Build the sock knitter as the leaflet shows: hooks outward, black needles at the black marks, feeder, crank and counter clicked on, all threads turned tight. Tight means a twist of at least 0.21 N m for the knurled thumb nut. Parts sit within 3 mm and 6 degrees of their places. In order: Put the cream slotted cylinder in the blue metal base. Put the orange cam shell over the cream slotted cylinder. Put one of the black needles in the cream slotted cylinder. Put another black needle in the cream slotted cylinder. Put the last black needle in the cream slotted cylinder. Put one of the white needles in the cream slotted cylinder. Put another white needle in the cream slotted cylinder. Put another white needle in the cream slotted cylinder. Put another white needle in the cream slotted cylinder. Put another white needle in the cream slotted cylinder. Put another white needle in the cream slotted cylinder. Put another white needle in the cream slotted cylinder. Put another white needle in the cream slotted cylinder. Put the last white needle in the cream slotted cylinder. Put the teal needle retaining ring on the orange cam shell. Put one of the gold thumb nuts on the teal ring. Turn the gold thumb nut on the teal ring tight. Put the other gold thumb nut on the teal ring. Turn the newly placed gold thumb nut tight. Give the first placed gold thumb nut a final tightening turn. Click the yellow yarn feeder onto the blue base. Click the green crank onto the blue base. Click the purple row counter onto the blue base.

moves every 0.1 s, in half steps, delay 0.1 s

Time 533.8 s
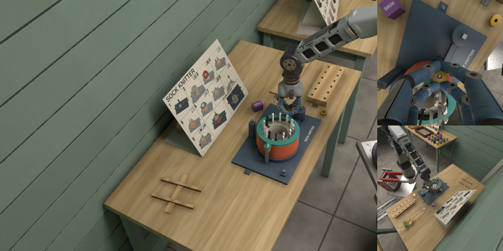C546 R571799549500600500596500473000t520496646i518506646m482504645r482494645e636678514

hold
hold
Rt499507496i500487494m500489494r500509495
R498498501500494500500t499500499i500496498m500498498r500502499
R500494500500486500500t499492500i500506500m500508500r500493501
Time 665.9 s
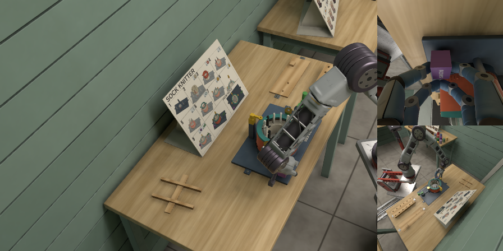C546 R561820495529582550414499551023t519482645i518521646m482504645r482495645e601696482

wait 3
Rt500529485i500459477m500463472r500537472
R500498500t500513495i500481493m500483491r500518491
Rt500499500i500499500m500501500r500499500
R500498500i500501500m500502500r500498500
Rm500502500r500498500
Rt500500499r500499500
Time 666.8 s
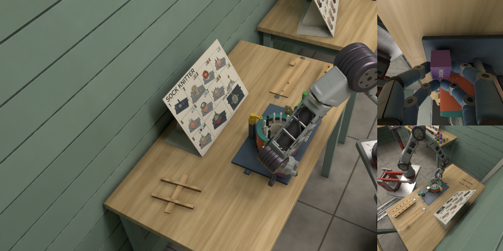C546 R561819495528582549414499551028t519480646i518524646m482507646r482492646e602695482

Rt500499500i500501500m500502500r500498500
Rt500494500i500505500m500507500r500493500
Rt500490500i500509500m500513500r500487500
Rt500492501i500507500m500516501r500484501
Rt500497501i500503500m500514501
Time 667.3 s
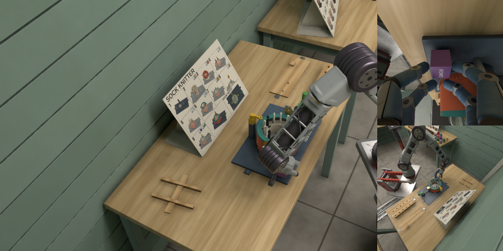C546 R561819495528582549414499551041t519472646i518529646m482515646r482484646e602695482

Ri500499500m500508500
R499498498t500503500i500498500m500504500
R495490494i500497500
R493480488t500503500i500497500
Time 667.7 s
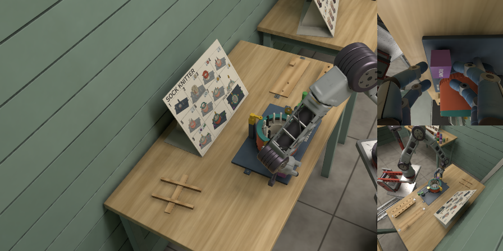C546 R561819495528582549414499551042t519472647i518530646m482525646r482475647e602695482

R491474484i500497500
R492474483t500501500i500497500
R493482488
hold
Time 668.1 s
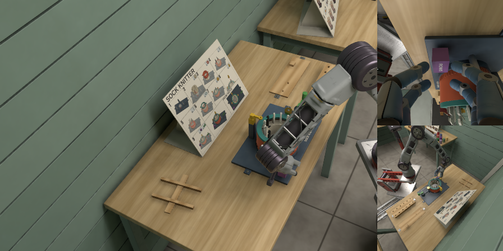C546 R559814492528582549414499551036t519474647i518527646m482526646r482475647e603694481

hold
R500500500
hold
R503490498498500501500t500497500i500503500m500503500r500497500
R507470492494500505500t500494500i500506500m500506500r500493500
R515442486483500511500t500491500i500510500m500509500r500490500
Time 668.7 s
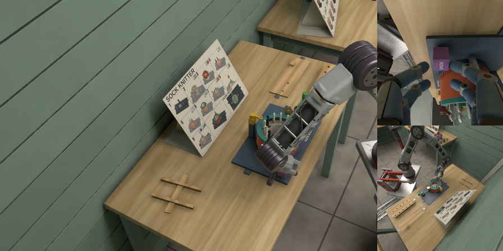C546 R560812491528583549414499551038t519473647i518527646m482527646r482473647e604694481

R526414485465500519500t500489500i500511500m500511500r500489500
R535394486449502529500t500489500i500512500m500512500r500488500
R537384489441502535500t500491500
R536390490444500532500t500495500m500506500
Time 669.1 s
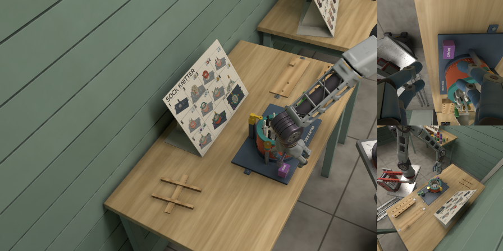C546 R564795487514596525414499552063t519460647i518539646m482539646r482461647e625681489

R531408491460500523500
R521438491478500511500
R509468496
R504490499497500500500
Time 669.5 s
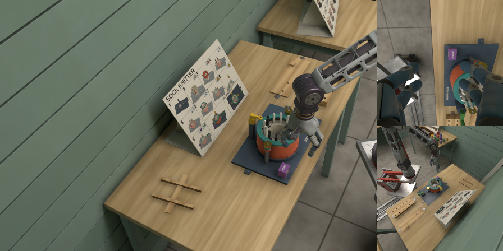C546 R570778485499600501414499552069t519457647i518542646m482543646r482457647e653674498

R500500500
hold
hold
hold
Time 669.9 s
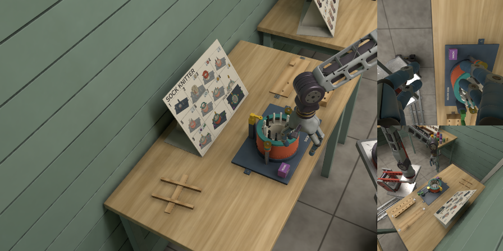C546 R570778485500600500414500552069t519457647i518542646m482543646r482457647e654674498

hold
hold
hold
hold
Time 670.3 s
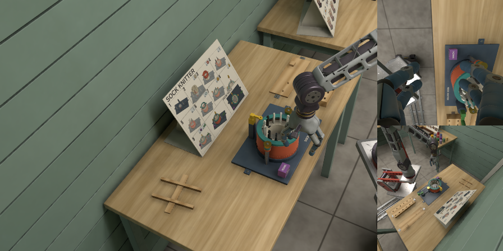C546 R570778485500600500414500552069t519457647i518542646m482543646r482457647e654674498

hold
hold
hold
hold
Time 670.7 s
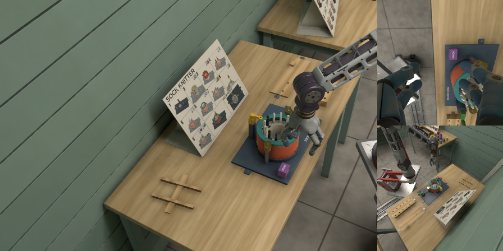C546 R570778485500600500414500552069t519457647i518542646m482543646r482457647e654674498

done
